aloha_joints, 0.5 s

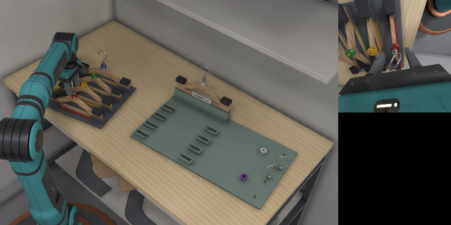R joints -24 -15 115 0 79 -72, 466 180 148, 1 0 -100, -99 -10 -1, 56. Camera -612 -798 1376, 65 32 -69, 46 -89 3
[-0.420, -0.257, 2.007, -0.003, 1.385, -1.254, 0.51]

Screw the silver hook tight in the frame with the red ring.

[-0.422, -0.255, 2.006, -0.005, 1.388, -2.453, 0.51]
